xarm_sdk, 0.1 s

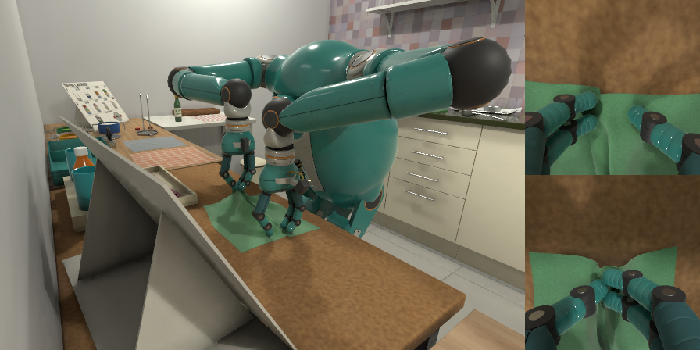R 348 76 851, -2 0 -100, -100 -1 2, 0, tips 0 -13 146, 12 -1 146, -12 -2 145. L 356 276 821, -1 0 -100, 100 0 -1, 28, tips 0 23 146, 12 -22 147, -12 -21 147. Base. Camera 692 765 1138, -49 -81 -32, -86 51 1
right.set_servo_cartesian([348.5, 76.2, 851.2, 179.1, 0.3, -89.6])
right.set_gripper_position(0)
right.move_thumb(0.0, -13.1, 145.9)
right.move_index(11.5, -0.8, 145.8)
right.move_middle(-11.5, -2.2, 145.5)
left.set_servo_cartesian([355.9, 275.6, 821.2, -179.3, 0.2, 90.3])
left.set_gripper_position(186)
left.move_thumb(0.0, 22.9, 145.5)
left.move_index(11.5, -22.1, 146.7)
left.move_middle(-11.5, -21.5, 146.7)
base.move(0.0, 0.0, 0.0)

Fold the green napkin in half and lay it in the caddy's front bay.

right.set_gripper_position(1)
right.move_thumb(0.0, 8.3, 135.2)
right.move_index(11.5, -14.4, 138.7)
right.move_middle(-11.5, -14.7, 138.8)
left.set_servo_cartesian([355.9, 275.6, 821.1, -179.2, 0.2, 90.3])
left.set_gripper_position(123)
left.move_thumb(0.0, 17.9, 145.5)
left.move_index(11.5, -17.1, 146.8)
left.move_middle(-11.5, -16.5, 146.8)
